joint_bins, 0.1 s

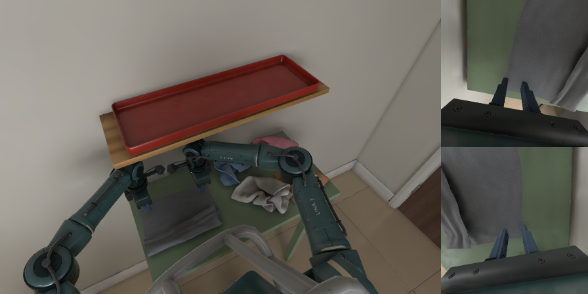R joints 99 19 -106 69 -77 81 -43, 560 -109 33, -1 0 -100, 100 1 -1, 28. L joints 96 15 -102 62 99 -84 -44, 575 89 32, 0 1 -100, -100 0 0, 28. Torso joints 249. Base. Camera 53 44 836, 60 -29 -75, -44 -90 -1

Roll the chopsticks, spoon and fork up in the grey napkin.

127 128 128 127 128 127 127 64 127 128 128 127 128 128 127 64 128 128 128 128
